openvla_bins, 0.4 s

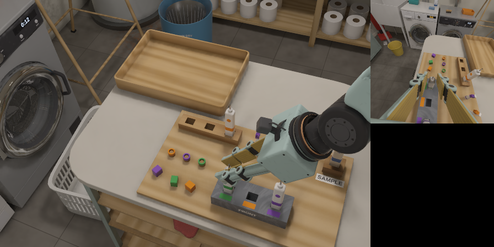R 102 103 953, -51 32 80, 40 -74 55, 32. Camera 1839, -8 -62 -78

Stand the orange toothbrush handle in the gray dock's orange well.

128 126 126 128 128 128 47
